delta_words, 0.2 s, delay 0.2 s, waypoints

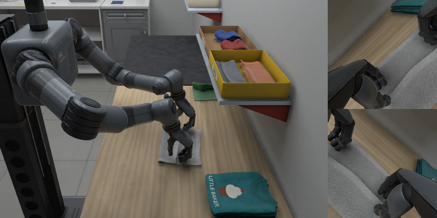R 50 746 908, -28 96 2, 96 28 2, 22, tips 17 27 123, 25 66 124, 6 66 124, -14 66 121. L 77 746 1096, -29 96 3, -94 -29 19, 22, tips 17 -28 124, 25 -66 124, 6 -66 125, -14 -66 121. Base. Camera 782, 0 51 86, 100 0 0

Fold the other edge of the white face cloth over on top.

R right 19 down 2 near 1 tipnear 1 tipright 12 open 6t500497500i500503500m500502500r500503500 L right 17 down 3 near 2 tipnear 1 tipright 12 open 5t500503500i500497500m500498500r500498500 B500500500
